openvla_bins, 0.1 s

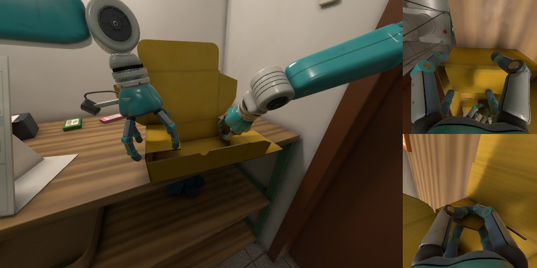R 84 -6 465, -28 40 87, -29 83 -48, 3, tips 0 -7 121, 5 0 122, 0 10 123, -7 0 122. L -109 17 320, 15 87 48, -90 -8 43, 98, tips 0 56 123, 56 0 123, 0 -56 123, -55 0 122. Base. Head -16 28. Camera 1102, 0 -89 -46

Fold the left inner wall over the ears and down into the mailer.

128 128 128 128 128 128 0 128 128 128 128 128 128 128 128 128 128 128 128 129 130 124 126 131 128 198 128 128 128 128 128 128 128 128 128 127 128 129 128 128 128 128 128
